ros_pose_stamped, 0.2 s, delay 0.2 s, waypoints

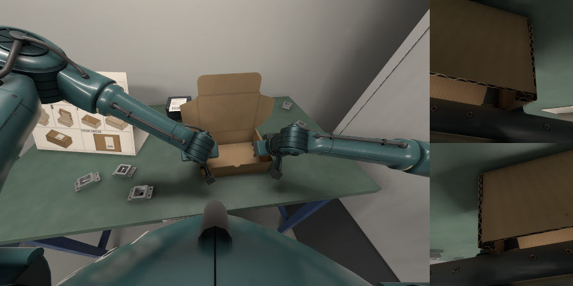R 475 -174 24, 55 8 -83, -14 99 0, 9. L 456 55 26, 57 8 -82, -15 99 0, 10. Base. Head 0 46. Camera 108 0 445, 70 0 -71, 0 -100 0
right_pose: {position: {x: 0.4749, y: -0.1744, z: 0.0241}, orientation: {x: -0.066, y: 0.954, z: 0.022, w: 0.292}}
right_gripper: {position: 0.0088}
left_pose: {position: {x: 0.4557, y: 0.0551, z: 0.0258}, orientation: {x: -0.071, y: 0.951, z: 0.022, w: 0.301}}
left_gripper: {position: 0.0100}
base: {forward: 0.0000, left: 0.0000, turn_left: 0.000}
head: {pan: 0.001, tilt: 0.798}

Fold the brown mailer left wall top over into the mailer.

right_pose: {position: {x: 0.4740, y: -0.1734, z: 0.0224}, orientation: {x: -0.069, y: 0.953, z: 0.028, w: 0.294}}
right_gripper: {position: 0.0040}
left_pose: {position: {x: 0.4557, y: 0.0571, z: 0.0038}, orientation: {x: -0.074, y: 0.952, z: 0.026, w: 0.295}}
left_gripper: {position: 0.0050}
